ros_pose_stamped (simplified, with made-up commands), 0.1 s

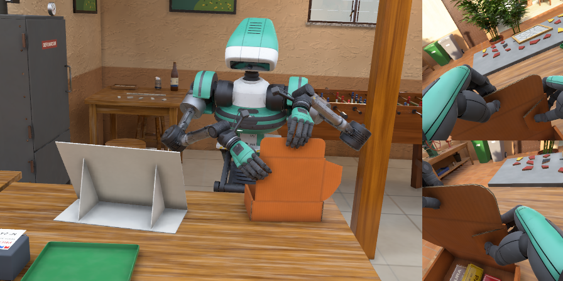R 570 131 968, -19 74 -65, 96 26 1, 7, tips 16 39 122, 21 61 125, 4 62 124, -13 60 122, -28 61 109. L 555 198 1066, 34 -20 -92, -93 -24 -30, 0, tips 15 -42 123, 21 -55 125, 4 -54 124, -12 -54 122, -28 -55 110. Base. Camera 2055 233 1461, -95 -19 -26, -21 98 4
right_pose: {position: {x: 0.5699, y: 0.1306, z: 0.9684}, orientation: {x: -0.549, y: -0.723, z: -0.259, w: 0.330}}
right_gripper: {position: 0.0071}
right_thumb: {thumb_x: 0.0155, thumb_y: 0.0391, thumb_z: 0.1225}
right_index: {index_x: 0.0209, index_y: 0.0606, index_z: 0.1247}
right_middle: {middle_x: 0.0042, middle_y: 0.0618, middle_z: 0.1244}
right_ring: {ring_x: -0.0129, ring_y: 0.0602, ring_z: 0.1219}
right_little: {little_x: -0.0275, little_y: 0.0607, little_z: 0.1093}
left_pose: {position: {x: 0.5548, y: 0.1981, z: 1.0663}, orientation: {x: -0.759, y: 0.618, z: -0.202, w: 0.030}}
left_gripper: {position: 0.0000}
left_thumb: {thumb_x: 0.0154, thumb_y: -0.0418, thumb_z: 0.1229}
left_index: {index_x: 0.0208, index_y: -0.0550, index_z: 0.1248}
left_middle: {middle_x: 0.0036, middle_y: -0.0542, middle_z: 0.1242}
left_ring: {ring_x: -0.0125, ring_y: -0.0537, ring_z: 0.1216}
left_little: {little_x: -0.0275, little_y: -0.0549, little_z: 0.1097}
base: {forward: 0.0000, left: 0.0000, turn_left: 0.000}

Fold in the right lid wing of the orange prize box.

right_pose: {position: {x: 0.5707, y: 0.1233, z: 0.9680}, orientation: {x: -0.549, y: -0.723, z: -0.259, w: 0.331}}
right_gripper: {position: 0.0063}
right_thumb: {thumb_x: 0.0155, thumb_y: 0.0390, thumb_z: 0.1225}
right_index: {index_x: 0.0209, index_y: 0.0595, index_z: 0.1244}
right_middle: {middle_x: 0.0042, middle_y: 0.0626, middle_z: 0.1245}
right_ring: {ring_x: -0.0128, ring_y: 0.0585, ring_z: 0.1214}
right_little: {little_x: -0.0275, little_y: 0.0618, little_z: 0.1093}
left_pose: {position: {x: 0.5550, y: 0.1982, z: 1.0663}, orientation: {x: -0.760, y: 0.617, z: -0.202, w: 0.031}}
left_thumb: {thumb_x: 0.0172, thumb_y: -0.0575, thumb_z: 0.1156}
left_index: {index_x: 0.0197, index_y: -0.0452, index_z: 0.1207}
left_middle: {middle_x: 0.0041, middle_y: -0.0496, middle_z: 0.1220}
left_ring: {ring_x: -0.0117, ring_y: -0.0510, ring_z: 0.1209}
left_little: {little_x: -0.0270, little_y: -0.0531, little_z: 0.1088}
base: {forward: 0.0000, left: -0.0001, turn_left: 0.000}
